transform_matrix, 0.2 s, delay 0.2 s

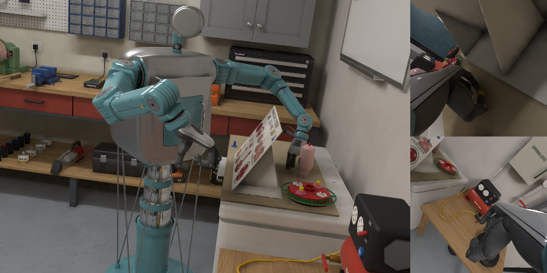R 601 -379 261, 0 0 -100, 61 79 0, 26, tips 16 18 107, 16 75 108, 6 44 74. L 370 445 18, 0 0 -100, -42 91 0, 3, tips 18 -33 106, 21 -58 108, 7 -43 69. Base. Camera 1337 -1129 682, -66 69 -29, 70 71 10
right matrix: -0.789 0.615 0.003 0.601 0.615 0.789 0.002 -0.379 -0.001 0.003 -1.000 0.261; gripper: 0.026; thumb: 0.016 0.018 0.107; index: 0.016 0.075 0.108; middle: 0.006 0.044 0.074
left matrix: -0.910 -0.415 -0.002 0.370 -0.415 0.910 -0.002 0.445 0.003 -0.001 -1.000 0.018; gripper: 0.003; thumb: 0.018 -0.033 0.106; index: 0.021 -0.058 0.108; middle: 0.007 -0.043 0.069
base: 0.000 0.000 0.000

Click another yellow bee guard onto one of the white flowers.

right thumb: 0.016 0.019 0.107; middle: 0.007 0.044 0.074
left matrix: -0.918 -0.396 0.026 0.362 -0.397 0.917 -0.030 0.414 -0.012 -0.038 -0.999 0.079; gripper: 0.000; thumb: 0.019 -0.041 0.102; index: 0.021 -0.048 0.102; middle: 0.007 -0.044 0.065
